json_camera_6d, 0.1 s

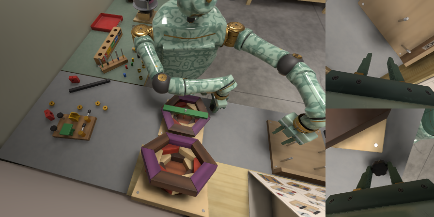R 288 -6 881, 1 50 87, -11 -86 49, 39. L 509 123 670, 0 50 86, 41 79 -46, 41. Base. Camera 790, -1 -50 -87
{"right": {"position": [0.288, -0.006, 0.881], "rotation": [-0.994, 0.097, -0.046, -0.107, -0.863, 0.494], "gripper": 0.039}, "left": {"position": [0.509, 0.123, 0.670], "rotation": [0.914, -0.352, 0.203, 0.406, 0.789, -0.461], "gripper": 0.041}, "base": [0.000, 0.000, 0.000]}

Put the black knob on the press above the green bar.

{"right": {"position": [0.287, -0.014, 0.867], "rotation": [-0.993, 0.104, -0.050, -0.115, -0.862, 0.493], "gripper": 0.000}, "left": {"position": [0.509, 0.123, 0.670], "rotation": [0.914, -0.352, 0.203, 0.406, 0.789, -0.461], "gripper": 0.041}, "base": [0.000, 0.000, 0.000]}
